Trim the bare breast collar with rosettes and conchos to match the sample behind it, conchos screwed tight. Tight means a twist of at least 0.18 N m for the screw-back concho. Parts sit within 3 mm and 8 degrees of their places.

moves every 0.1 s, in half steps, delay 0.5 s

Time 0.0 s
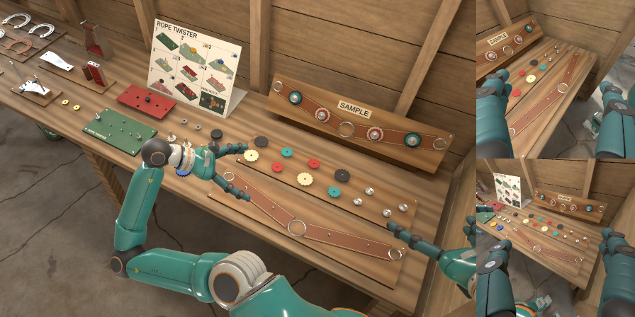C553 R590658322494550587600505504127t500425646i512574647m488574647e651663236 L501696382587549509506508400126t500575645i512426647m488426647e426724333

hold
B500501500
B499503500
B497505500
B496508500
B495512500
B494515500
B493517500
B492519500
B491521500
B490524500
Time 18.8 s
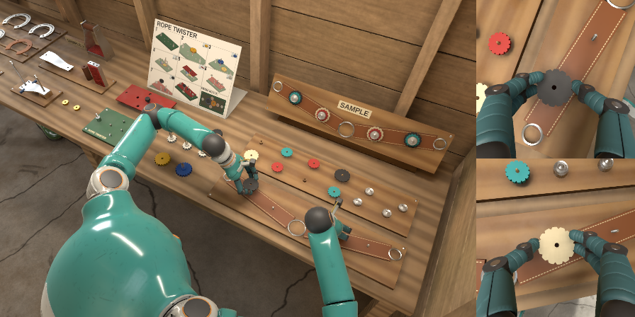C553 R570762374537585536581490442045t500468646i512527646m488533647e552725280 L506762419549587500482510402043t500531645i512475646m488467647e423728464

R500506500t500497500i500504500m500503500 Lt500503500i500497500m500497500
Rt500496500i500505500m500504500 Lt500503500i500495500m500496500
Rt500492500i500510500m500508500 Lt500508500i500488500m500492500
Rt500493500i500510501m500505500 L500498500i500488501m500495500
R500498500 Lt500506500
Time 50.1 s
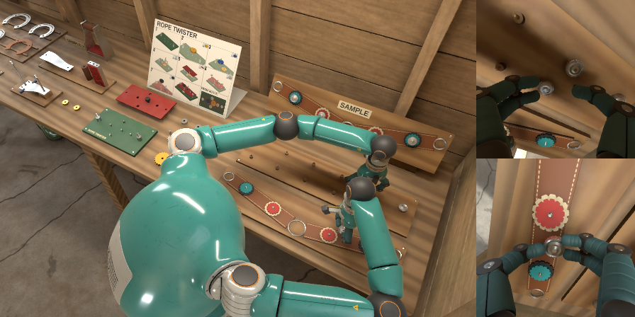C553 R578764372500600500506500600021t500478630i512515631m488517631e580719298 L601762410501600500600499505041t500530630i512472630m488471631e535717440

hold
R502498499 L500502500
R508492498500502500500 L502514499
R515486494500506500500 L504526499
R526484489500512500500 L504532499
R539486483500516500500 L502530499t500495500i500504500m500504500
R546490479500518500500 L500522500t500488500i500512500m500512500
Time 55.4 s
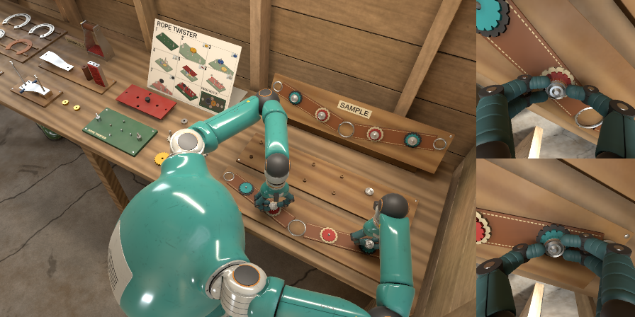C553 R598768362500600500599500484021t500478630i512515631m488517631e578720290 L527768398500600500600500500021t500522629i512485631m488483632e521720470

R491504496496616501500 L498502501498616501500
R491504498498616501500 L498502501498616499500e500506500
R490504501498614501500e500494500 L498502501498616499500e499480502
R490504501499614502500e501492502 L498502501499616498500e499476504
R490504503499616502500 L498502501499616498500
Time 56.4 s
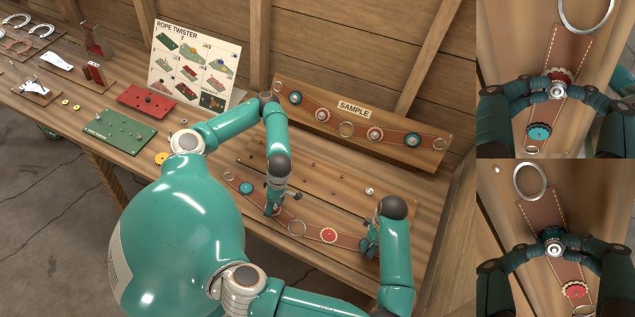C553 R598768361501600501434501425021t500478630i512515631m488517631e578718288 L528768397500600500447500415021t500522630i512485631m488483631e521722470

R496504509499614502500 L501502502498616499500e499480502
R498502509501616502500 L501502502498614499500
R500500508501616502500 L501500502498614499500e499496498
R502496508501614502500 L501496502498614499500
R502494506501606502500 L500492500498608499500
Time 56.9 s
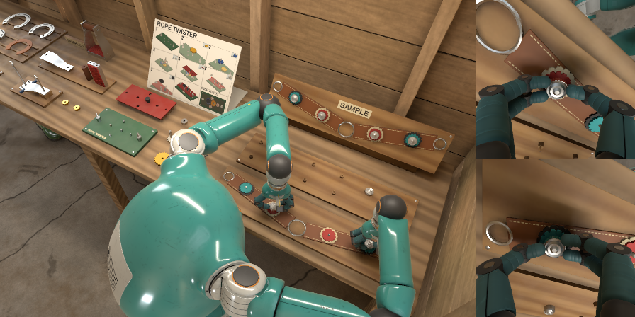C553 R597768362501600500402501521021t500478630i512515632m488517631e578718289 L527768397500600500400500505021t500522630i512485631m488483631e521724469

R502492506502568499500 L502492499498568499500
R501492504502526499500 Li500510494m500514492
R501494504502506499500 L504492499500504500500
R501494504
hold
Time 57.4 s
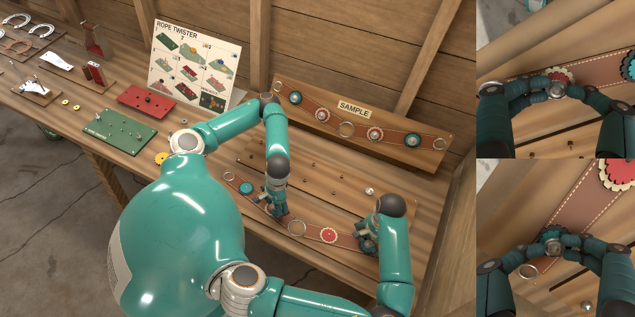C553 R597768362500600499471501596021t500478630i512514632m488517631e578717290 L527768396500600500456500590021t500522630i512485631m488483632e522722469

Rt500511495i500493496m500489493 L504494499t500489495i500508496m500511494
R502496501t500504499i500497499m500496498 L502496499t500496498i500503498m500504498
R502498501t500499500i500501500m500501500 L502498501t500501500i500499500m500499500
R504502501t500498500i500503500m500502500 L502502501t500502500i500497500m500498500
R504506499500492500500t500496500i500504500m500504500 L501504502499492498500t500504500i500496500m500496500
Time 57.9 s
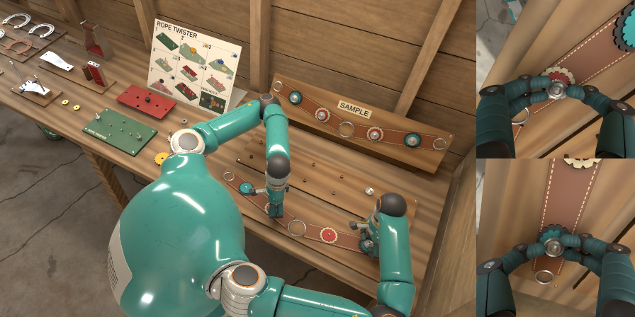C553 R597768362500600499501501600021t500478631i512514632m488516631e578717290 L526768397499600501485499599020t500522630i512485631m488483632e522724469

R502506499500450500500t500495500i500505500m500505500 L501504502500454500500t500505500i500495500m500495500
R500502500502406499500t500489500i500514499m500511500e499496498 L500502500502412501500t500511500i500487499m500488499e501488502
R498498501502388499500t500493500 L502500499502390501500t500506500i500489499m500491499
R498498501500386500500t500497500i500509499 L502498499502386501500t500503500
R500500500500386500500t500502499m500503499 L500498500502386501500
R500500500500386500500 L500500500502386499500t500499499
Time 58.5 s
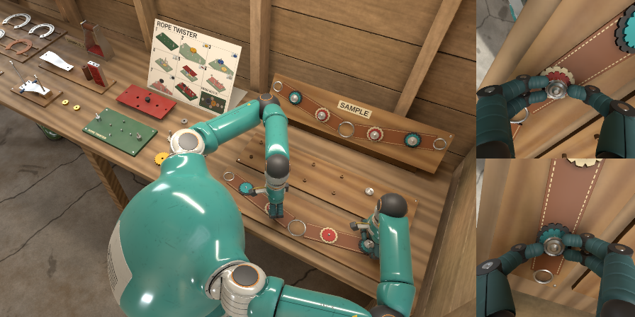C553 R598769362500600500494500600026t500475631i512517632m488519631e578717290 L526768397500600500479500598026t500525630i512483631m488480632e521724469

R498500499500386500500 L500502500502386499500e498486501
R498500501500386500500 L500500500502386501500
R500500500502388501500 L502500501501386502500
R500502500502388501500 L502500501502386501500
R499500498500386500500e499496498 L501500502502386501500e497484503
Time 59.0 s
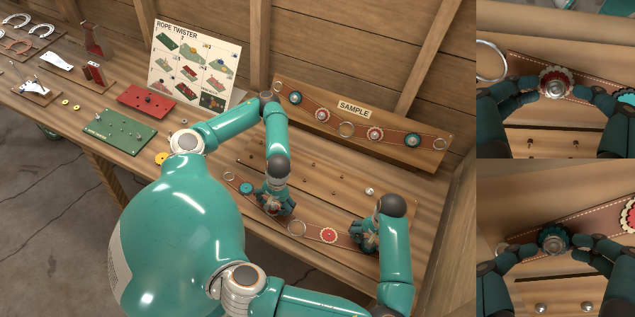C553 R597769363500600500411500546043t500469630i512529631m488529631e578718290 L527768397500600500406500533043t500531630i512471631m488471631e521721469

R499500498499386498500 L498500501502386499500
R499498498502386499500 L499500502502386499500
R499500498502386499500 L501502502502386501500
R502500499502386499500 L500500500502386501500
R502500499500386500500 L498500501502386501500e498482501
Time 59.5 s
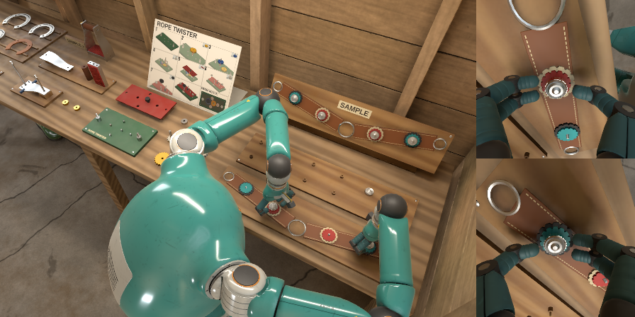C553 R597769362500600500416500445043t500470630i512529631m488529630e578719290 L527768397499600500425500434043t500531629i512471631m488471631e521718470

R500500500500386500500 L498500501502386501500
R500500500500386500500e500496500 L499500502502386501500
R502500499500386500500 L500500500502386499500
R502500499502386499500 L498500501502386499500
R502500499502386499500 L498500501502386501500
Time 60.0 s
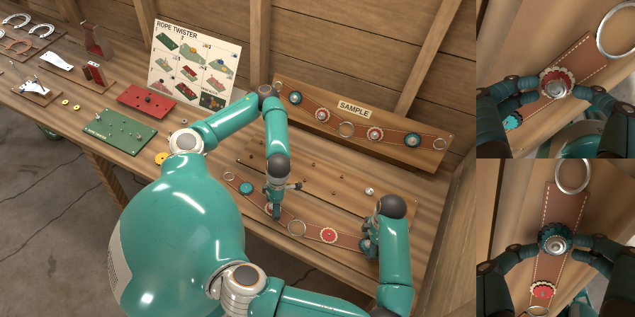C553 R597769362500600501507501400043t500470630i512529631m488529630e578719289 L527768397500600500521500402043t500531629i512471631m488471631e520715470

R502500499500388500500 L500500500502384501500
R500502500500388500500 L499500498502384501500e499480496
R500502500500386500500 L498500499502386501500
R500500500500386500500 L500500500502386501500
R501500502501386502500t500506499i500495499m500496500 L500502500502386501500t500495500i500504500m500505499
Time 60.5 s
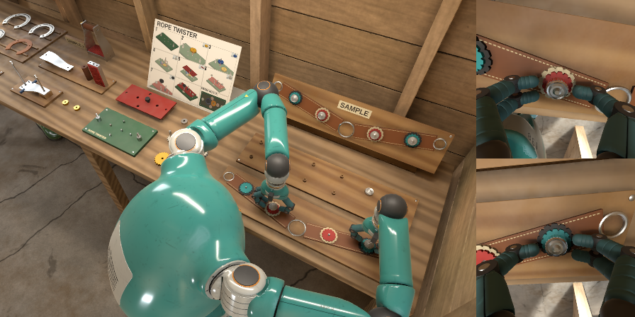C553 R597769362500600500591500458043t500470630i512529631m488529630e578719289 L527768397500600500596500471043t500531629i512471631m488471631e520711471

R501500502502386501500t500513499i500488499m500488500 L500500500502386501500t500487500i500512500m500512499
R501500502502394499500t500512500i500488500e500496500 L499500498502394499500i500512500m500512499e499482496
R500500500500434500500t500509500i500488500m500488500 L499500498502434499500t500491500i500512500m500512500
R502498501500476500500t500496500i500502500m500502500 L500500500500476500500t500506500i500505500m500505500
Rt500497498i500503499m500502499 Lt500505499m500501500
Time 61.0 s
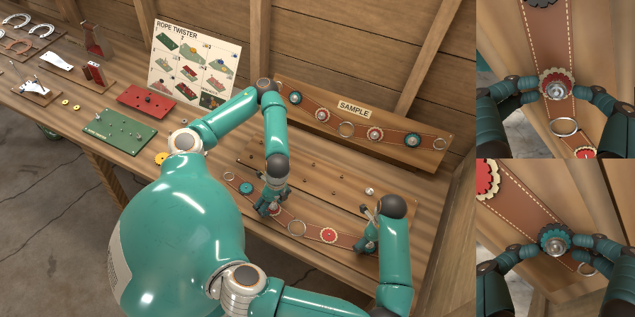C553 R598769362500600500581500558042t500470630i512529631m488529630e578720290 L526768397500600500571500570042t500531629i512471631m488471631e519707470

Lt500500498i500502499m500503498
Rt500505498i500496499m500496499 Lt500493496i500505496m500506496
Ri500495499m500495499 Lt500490495i500508495m500509495
Rt500506501i500496501m500496501
Rt500500501i500501501m500496501 Lt500490497i500510496m500511496
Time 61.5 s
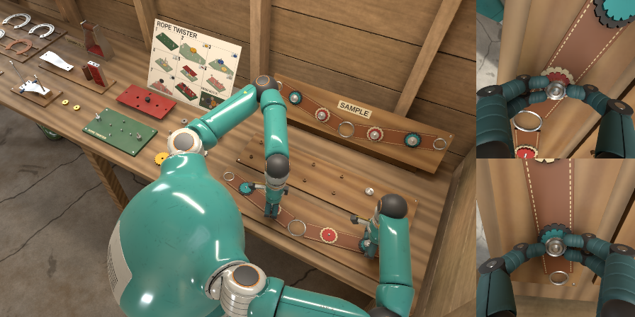C553 R598768362500600500533500595025t500477630i512519631m488519631e578720290 L526768397500600500517500599024t500523630i512484631m488482631e519704470

R501502502500524500500t500504499i500498499m500498499 L501500502500526500500
R501504502500570500500t500508496i500495497m500495497 L501500504500570500500
R498504501500602500500 L501502504498602501500t500490496
R498502501500614500500t500507497 L501502504498612501500e501512502
R498502501498616501500t500507497 L501502502498614499500
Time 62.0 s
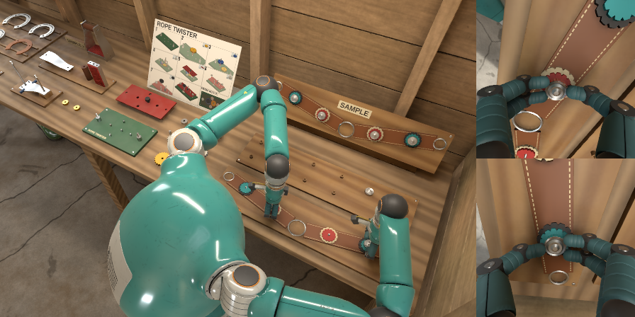C553 R598768362500600500533500594023t500478629i512518631m488517631e578720290 L526768397500600500517500598022t500522628i512484630m488482630e519704470

R498502501498614501500t500508496i500494497m500494496 L501502502498616499500
R498502501498614501500t500510496i500492497m500492496 L502502501496616501500
R498502501500614500500 L502502499498614501500e502514501
R498502501500614500500e499494498 L500502500498614501500
R498502501498614501500t500511495i500491497m500490496 L500502500498614501500
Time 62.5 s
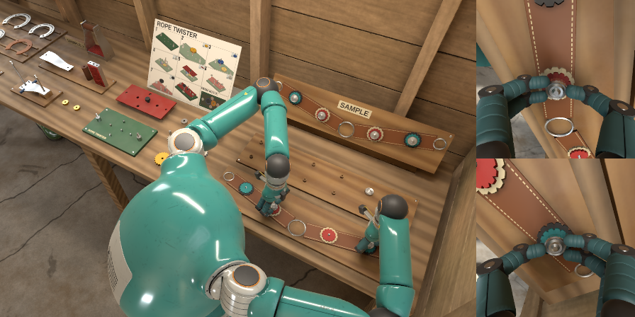C553 R598768362500600500589500546022t500479629i512518630m488517631e578720289 L526768397500600500580500560021t500522629i512484631m488482631e519707470

R498504501498614501500 L500502500498614501500
R498504501498614501500t500511494i500490496m500490494 L499502498498616501500
R498504501498614501500 L499502498498616501500e502512501
R498504501498614501500 L499502498496614501500
R496504501500614500500 L498502499498614499500
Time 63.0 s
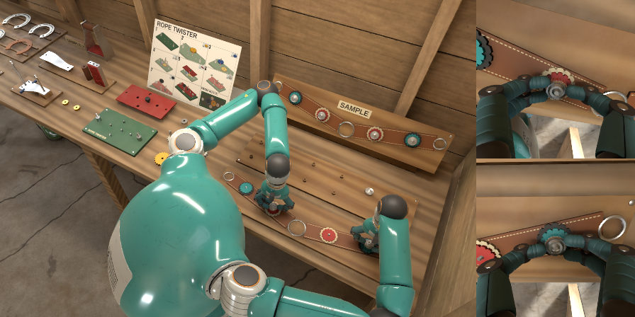C553 R597768362500600501583500445022t500479630i512519630m488518631e578720289 L527768398500600500591500458021t500522629i512485631m488482631e520710471

R496504501500614500500e500494500 L498502499498616499500e501510498
R497504503498614501500 L498502499498616501500
R497504503498614501500 L498502499498614501500
R497504503498614501500 L496502499498614499500
R497504503501614502500 L496502499498614499500e501508498
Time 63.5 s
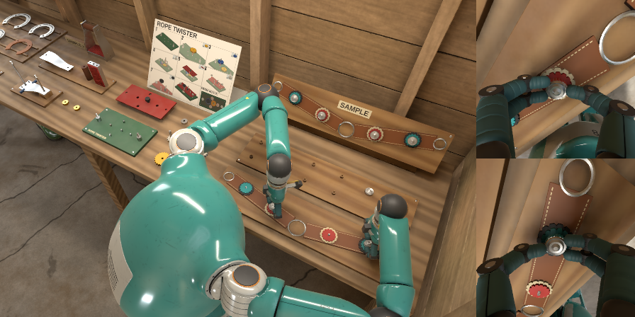C553 R597768362500600500493500400022t500480629i512519631m488518631e578719289 L528768397500600500508500400021t500522629i512485631m488483631e520714471

R497504503501614502500 L496502501498616501500
R497504503498614501500 L496502501498616501500
R499504504498612501500 L496502501498614499500
R499504504500612500500 L497502503498614499500
R499504504500614500500e500494500 L497502503498614501500e500508500
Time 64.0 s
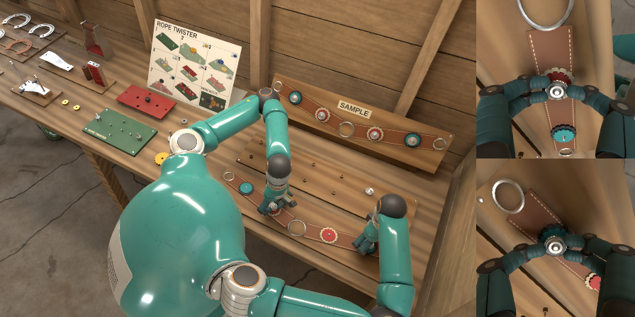C553 R598768362501600500409500458022t500479629i512518630m488518631e578718290 L528768397500600500417500445021t500522629i512485631m488483631e521718470

R499504502501614502500 L497502503498614501500
R499502502501614502500t500506497i500496498m500495497 L499502504498616499500t500495498i500505498m500506498
R499502502498614501500t500501500i500500501m500500501 L499502504498616499500t500500501i500501500m500501500
R499504502498588501500t500498500i500502500m500502500 L501502504498588499500t500502500i500498500m500499500
R499504502500544500500t500497500i500503500m500503500 L501502502499544498500t500503500i500497500m500497500
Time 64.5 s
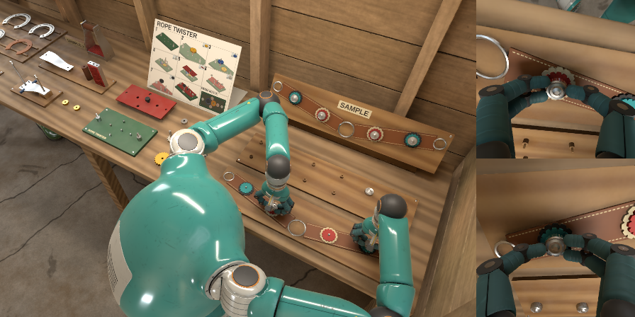C553 R598768362501600500419501558022t500479629i512518630m488517631e578718290 L527768396500600500411500546021t500522629i512485631m488483631e521721469

Rt500496500i500505500m500505500 Lt500504500i500496500m500495500
Rt500492501i500509500m500509500 Lt500507500i500489500m500491500
R500500500t500490501i500508500m500509500 Lt500507501i500488499m500490499
Rt500494501i500506500 Lt500504500i500491499m500493499
R500500500500498500500t500499500 L500500500500498500500
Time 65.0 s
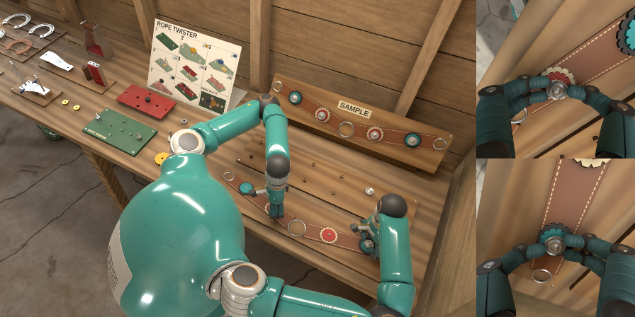C553 R598769362500600500497500600024t500478629i512519631m488518631e578717290 L527768397500600500484500599023t500523630i512484631m488482632e521724469

R500500500500466500500 L500498500501466502500e499488502
R500500500500420500500 L500498500501420502500
R500498500502394499500 L502500499502392501500
R498500501502388501500 L502500499502386501500
R500500500500388500500 L502500499502386499500
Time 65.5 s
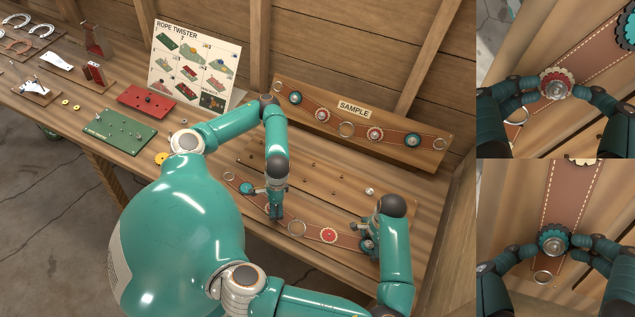C553 R598769362500600500499500600043t500468630i512528631m488528631e578718290 L527768397500600500486500599042t500531630i512472631m488472631e521724469

R500500500500386500500e501496502 L500500500502386499500e499486502
R498500501500386500500 L501500502502386501500
R498500501502386499500 L501500502502386501500
R498500501502386499500 L502500499502386501500
R500500500500386500500 L500500500502386499500e499488502
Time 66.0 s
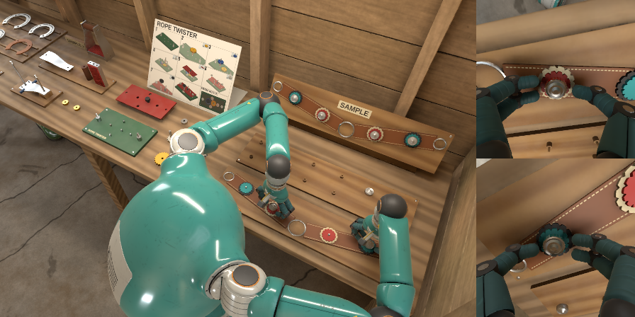C553 R597769362500600500427500569042t500470630i512529631m488529631e578718290 L527768397500600500418500557042t500531630i512471631m488471631e521722469

R499500498500386500500 L501500502502386499500
R499500498502386499500 L501500502502386501500
R499500498502386499500 L501500502501386502500e495482504
R502500499500386500500 L500502500502386499500
R500500500500386500500e500496500 L499502502502386499500
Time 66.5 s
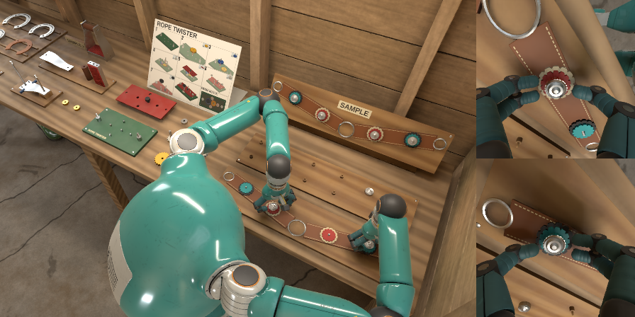C553 R597769363500600500405500470042t500470630i512529631m488529631e578719290 L527768397500600500410500456042t500531630i512471631m488471631e521719470

R499502498500388500500 L499500502502386501500
R501500498502388499500 L499500502502386501500
R502500499502386499500 L500500500502386501500
R502500499500386500500 L498500501502386501500
R500500500500386500500 L498500501502386501500e498482499
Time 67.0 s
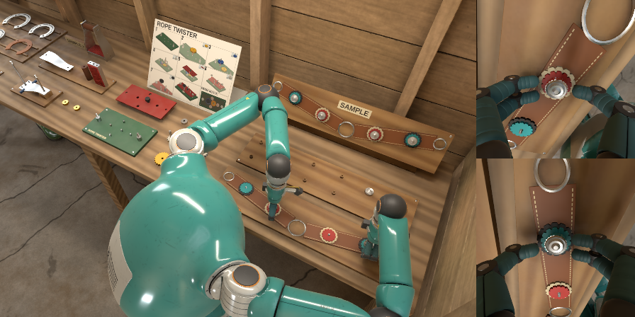C553 R597769362500600500480500402042t500470630i512529631m488529631e578719289 L527768397500600500494500400042t500531630i512471631m488471631e520715470

R500502500500386500500 L498500501502386499500
R502502499502386499500 L499500498502386499500
R502500499501386502500 L499500498502386501500
R502498501500386500500e501494502 L500500500502386501500
R501500502502386499500 L498502501502386501500
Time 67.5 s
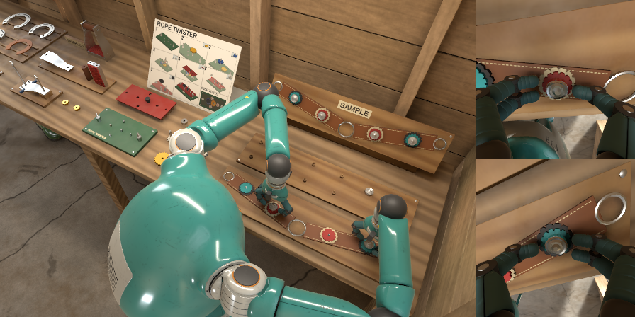C553 R597769362500600500575500434042t500470630i512529631m488529631e578720289 L527768398500600500585500447042t500531630i512471631m488471631e520713471

R501500502502386499500t500504500i500498500m500498500 L498500499502386501500t500496500i500502500m500502500e498482501
R500502500500386500500t500512500i500490500m500490500 L499500498502386501500t500487500i500510500m500510500
R501500502500388500500t500513500i500488500m500488500 L502500499502386501500t500486500i500512500m500512500
R501500502500420500500t500510500i500488500m500488500 L502500499502418499500i500512500m500512500
R501500502500466500500t500496499i500501499m500501499 Lt500505499i500499499m500499499
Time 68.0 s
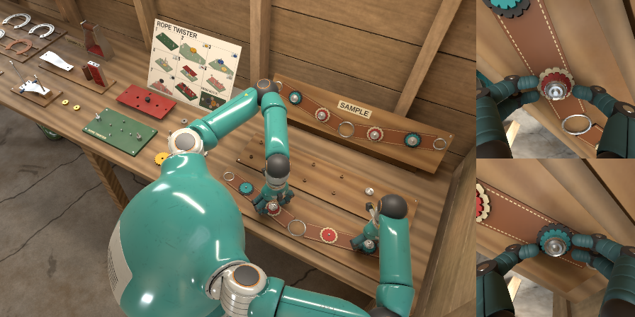C553 R598769362500600500594500534042t500470630i512529631m488529631e578720290 L527768397500600500588500548042t500531630i512471631m488471631e519709471

Rt500498498i500502499m500502499 L498502499500494500500t500502497i500499498m500500498
Rt500498498 Lt500497496i500501498m500503497
Rt500504498i500497499m500497499 Lt500489495i500509496m500510496
Ri500496499m500496499 Li500509497
R500500500500508500500 L500500500500508500500i500508498m500510497
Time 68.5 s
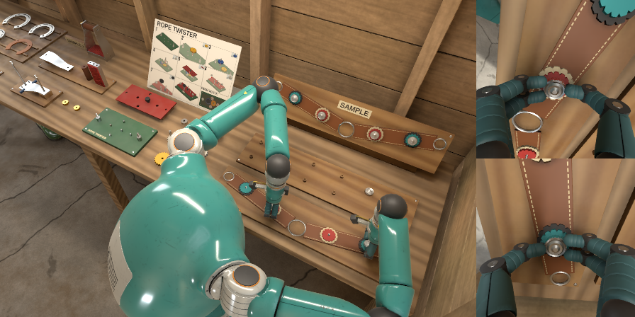C553 R597769362500600500533500594022t500479631i512517631m488518631e578721290 L527768397500600500518500598022t500520631i512482631m488480631e519705470

R500500500500546500500t500503500i500498500 L500500500498546501500
R500500500500590500500i500498500m500498500 L501500502498590501500t500490496m500510496e501508502
R500500500500610500500t500504500i500497500 L501502502498610499500t500491496m500509496
R498500501500612500500t500505499i500496499m500497499e499492498 L500502500498614499500t500490496m500510496
R498502501500614500500t500505498i500495498m500496499 L500502500498614501500
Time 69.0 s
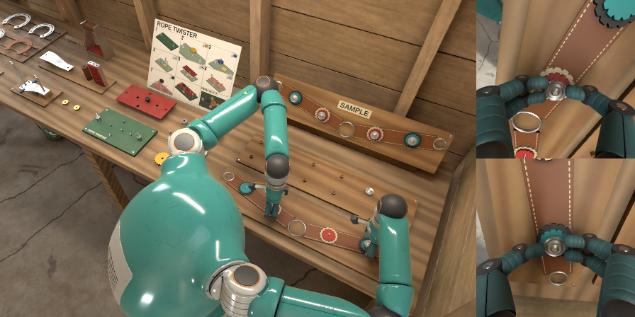C553 R598769362500600500533500594023t500478628i512518629m488518630e578721290 L527768397500600500518500598022t500521628i512483629m488481630e519705470

R498502501500614500500t500506498i500494498m500495498 L500502500498614501500m500510495e502510499
R498502501498614501500t500507497m500494498 L500502500498616499500
R498502501498614501500i500493497 L500502500498616499500
R498502501498614501500m500493497 L498502501498614501500
R498502501498614501500t500508496i500492496 L498502501498614501500
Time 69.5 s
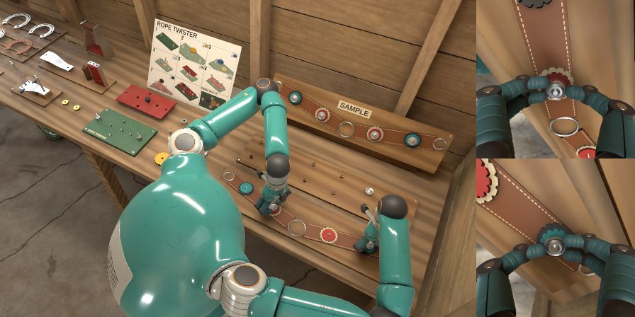C553 R598769362500600500593500536022t500479629i512518630m488517630e578720290 L527768397500600500586500551021t500521629i512483630m488481631e519708471

R496502501498614501500m500492497 L498502501498616501500e502510499
R496502501500614500500 L498502501498616501500
R496502501500614500500t500509495i500491496m500491496 L498502501498614501500
R497502503498614501500 L498502501498614499500
R497502503498614501500 L498502501498614499500e501510498
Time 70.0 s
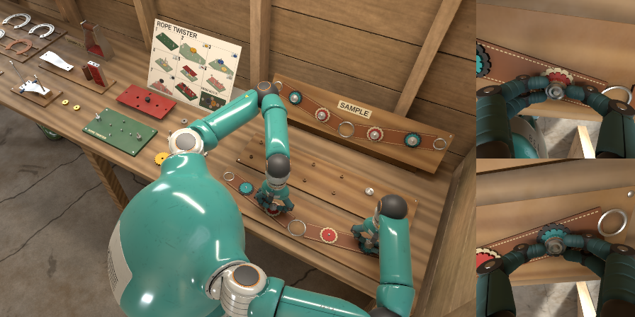C553 R598769362500600500577500436022t500479629i512518631m488517631e578719289 L527768397500600500586500449021t500521629i512483630m488481631e520712471

R497502503498612501500t500511494i500490495m500490495 L498502501498614501500
R497502503498612501500e501492502 L498502501498614501500
R497502505498614501500 L498502501498616499500
R497502505500614500500 L498502501498616499500e501508498
R497502505500614500500 L498502501498614499500
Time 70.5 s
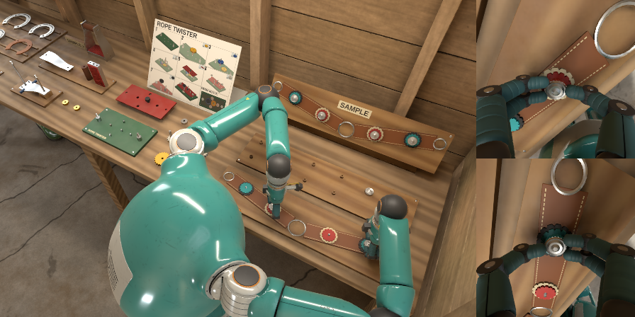C553 R598769362500600500482500402022t500479629i512518631m488518631e578720289 L528768397500600500497500400021t500521629i512483630m488482631e520715470

R497502505500614500500 L498500501498614499500
R497502505498614501500 L499500502498614499500
R499502504498614501500 L499502502499614498500
R499502504500614500500 L499500502499614498500e501506498
R499502504500612500500 L499500502498614501500
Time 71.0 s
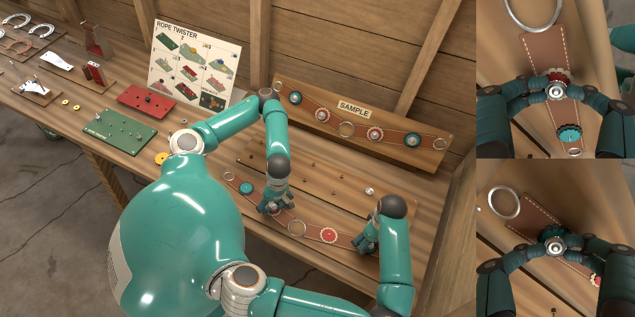C553 R598769362500600500405500468022t500479629i512518631m488517631e578718289 L527768397500600500411500454021t500521629i512484630m488482631e521718470

R501502504501612502500t500509496i500492496m500493497 L501500502498614501500t500492496i500505497m500507496
R501502504501614502500t500503499i500497499m500498499 L501500502498616499500t500497499i500502499m500503499e500508500
R501502504500606500500t500499500i500501500m500501500 L501500502498608499500t500501500i500499500m500499500
R501502504500568500500t500498500i500503500m500503500 L501500502498566499500t500503500i500498500m500498500
Rt500497500i500504500m500504500 L500502500498524501500t500504500i500496500m500496500
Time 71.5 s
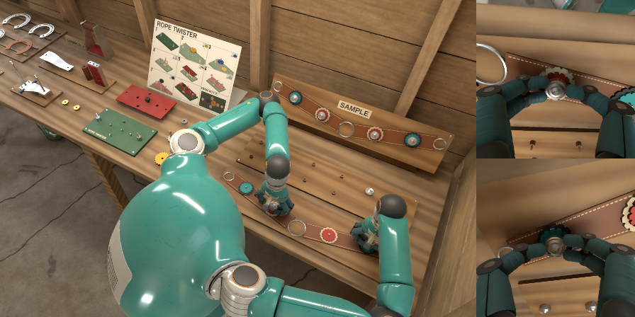C553 R598769362501600500426501567022t500479629i512517631m488517631e578718290 L527768397500600500417500555021t500521629i512483630m488481631e521721469

Rt500496500i500505500m500505500 L500502500t500505500i500495500m500495500
R498502501t500491500i500510500m500510500 Lt500507500i500490500m500491500
Rt500490500
Rt500495501
Rt500500501 Li500497500
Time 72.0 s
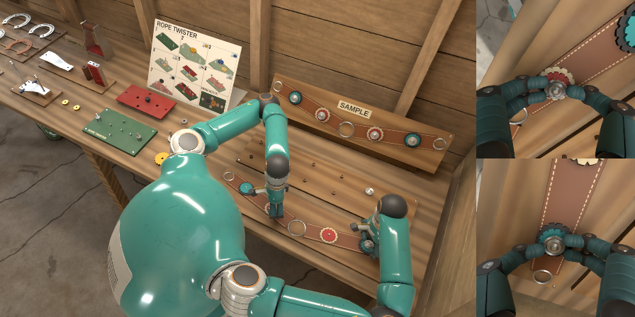C553 R598769363500600500499500600025t500477629i512519631m488518631e578718290 L527768397500600500485500599024t500523629i512482630m488480631e521723469

Rt500502500
R500500500500480500500e500494500 L500500500502478499500
R500498500500436500500 L502498499502434499500
R500498500500402500500 L502498499502400501500
R498500501500388500500 L502500499502388501500e499486502
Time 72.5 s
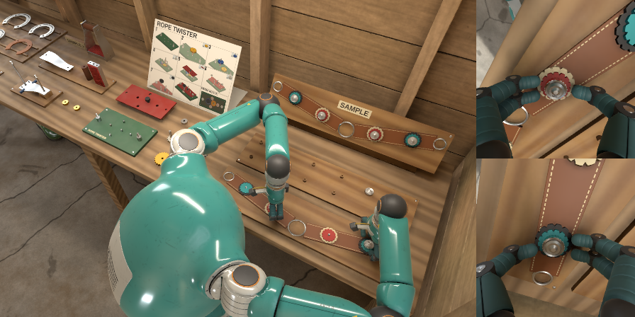C553 R598769363500600501499499600044t500468630i512529631m488528631e578718290 L526769397500600500485500599041t500530629i512472630m488471631e521724469

R498500501500386500500 L500500500502386499500
R498500501502386499500 L500500500502386499500
R498502501502386499500 L500502500501386502500
R500500500500386500500 L502500499501386502500e498484501
R500500500500386500500 L502500501502386501500
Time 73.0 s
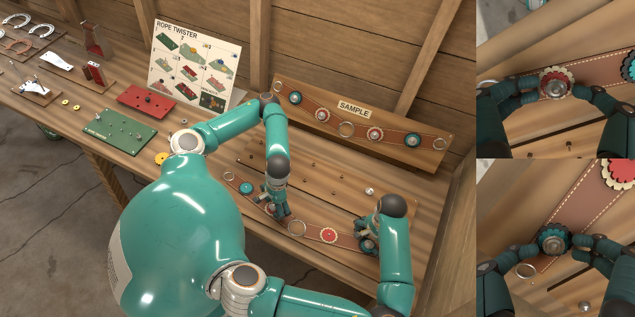C553 R598769363500600500449500586043t500469629i512529631m488529631e578718290 L527768397499600501437499578042t500530629i512471630m488471631e521723469

R500500500502386499500e499496498 L501500502502386501500
R499500498502386499500 L500500500502386499500
R499500498500386500500 L500500500502386499500
R499500498500386500500 L501500502502386501500
R500500500500386500500 L499500502502386501500
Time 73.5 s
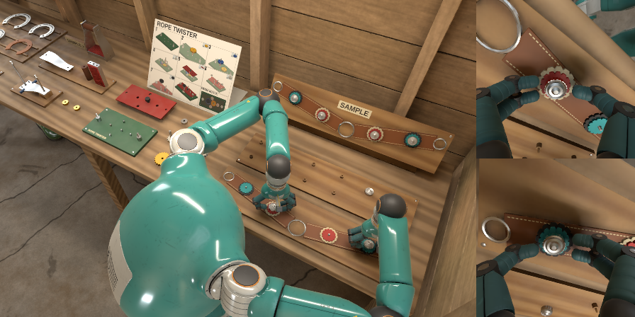C553 R597769363500600500400500497043t500469629i512529631m488529631e578719290 L527768397500600500402500483042t500530629i512471630m488471631e521719470

R499500498502386499500 L499500502502386501500e497484503
R499500498502388499500 L499500502502386501500
R501500498500388500500 L500500500502386501500
R502502499500386500500e500496500 L500502500502386501500
R502502499500386500500 L498500501502386499500
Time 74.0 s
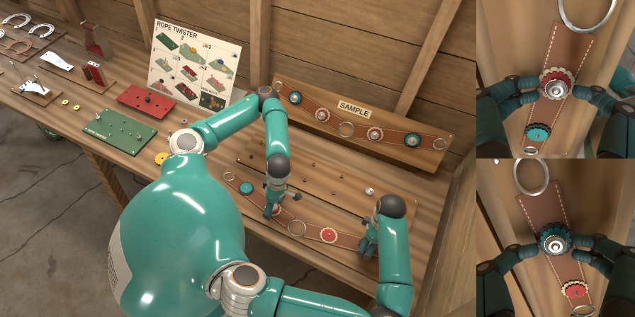C553 R597769362500600500454500411043t500469629i512529631m488529631e578719290 L527768397500600500467500405042t500530629i512471630m488471631e521717470

R502500499502386499500 L498500501502386499500
R500498500502386499500 L498500501502386501500e498482499
R502500499500386500500 L500500500502386501500
R502500499500386500500 L500500500502386501500
R501502502501386502500 L498502501502384501500
